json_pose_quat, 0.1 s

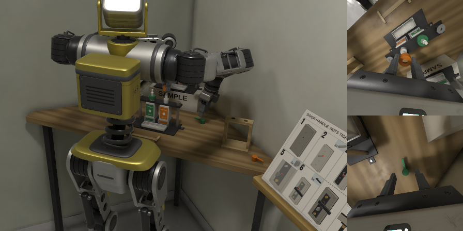R 544 -175 60, 4 20 -98, 99 -17 0, 49. L 457 -13 193, 0 2 -100, 74 67 1, 31. Base. Camera -1036 -500 848, 85 26 -45, 31 -95 5
{"right": {"position": [0.544, -0.175, 0.060], "rotation": [0.066, -0.760, -0.641, -0.079], "gripper": 0.049}, "left": {"position": [0.457, -0.013, 0.193], "rotation": [0.004, -0.404, -0.915, -0.008], "gripper": 0.031}, "base": [0.000, 0.000, 0.000]}

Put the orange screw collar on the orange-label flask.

{"right": {"position": [0.544, -0.175, 0.059]}, "left": {"position": [0.454, -0.017, 0.192], "rotation": [0.005, -0.400, -0.916, -0.004], "gripper": 0.021}}
